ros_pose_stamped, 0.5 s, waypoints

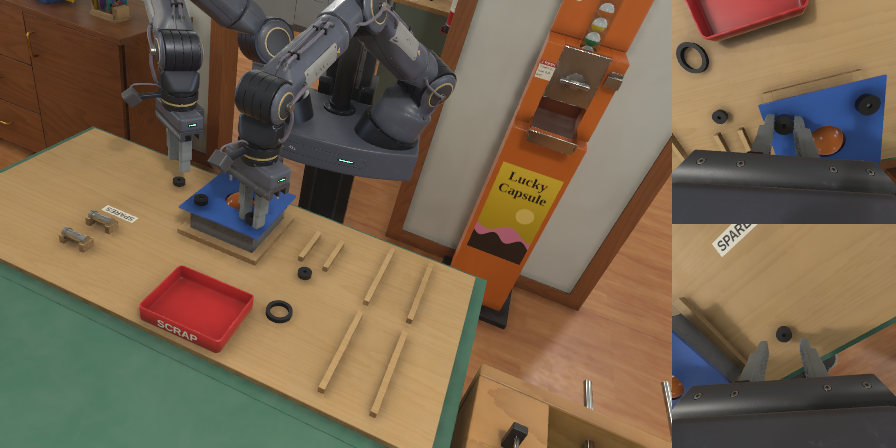R 438 -259 74, 0 0 -100, -66 -75 0, 40. L 582 -60 93, 0 0 -100, -51 -86 0, 24. Base. Camera 1283 116 634, -81 -3 -59, -17 97 18
right_pose: {position: {x: 0.4379, y: -0.2587, z: 0.0741}, orientation: {x: 0.936, y: -0.352, z: -0.001, w: 0.001}}
right_gripper: {position: 0.0401}
left_pose: {position: {x: 0.5822, y: -0.0603, z: 0.0933}, orientation: {x: 0.965, y: -0.263, z: -0.001, w: 0.000}}
left_gripper: {position: 0.0240}
base: {forward: 0.0000, left: 0.0000, turn_left: 0.000}

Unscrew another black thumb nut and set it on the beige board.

right_pose: {position: {x: 0.4379, y: -0.2586, z: 0.0741}, orientation: {x: 0.936, y: -0.352, z: -0.001, w: 0.001}}
left_pose: {position: {x: 0.5827, y: -0.0600, z: 0.0942}, orientation: {x: 0.963, y: -0.269, z: -0.001, w: 0.000}}
left_gripper: {position: 0.0390}
